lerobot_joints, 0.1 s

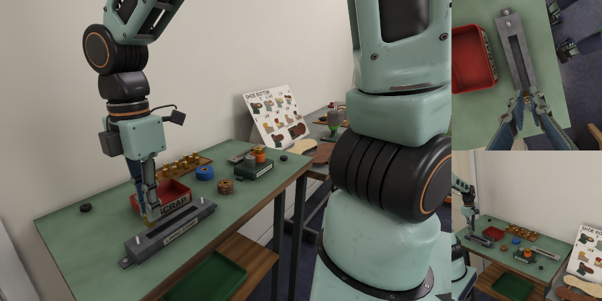R joints -54 11 -47 121 10 52 106, 402 70 85, 0 -1 -100, -97 26 0, 12. Torso joints 311. Base. Camera 92 330 343, 44 -82 -36, -89 -45 -5
{"j1.pos": -53.9, "j2.pos": 11.3, "j3.pos": -47.0, "j4.pos": 120.7, "j5.pos": 10.0, "j6.pos": 51.9, "j7.pos": 106.2, "grip.pos": 9, "t1.pos": 310.6, "forward.pos": 0.0, "left.pos": 0.0, "turn_left.pos": 0.0}

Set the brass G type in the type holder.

{"j1.pos": -53.8, "j2.pos": 11.6, "j3.pos": -46.8, "j4.pos": 120.8, "j5.pos": 10.3, "j6.pos": 51.6, "j7.pos": 106.0, "grip.pos": 0, "t1.pos": 310.6, "forward.pos": -0.1, "left.pos": 0.2, "turn_left.pos": 0.0}
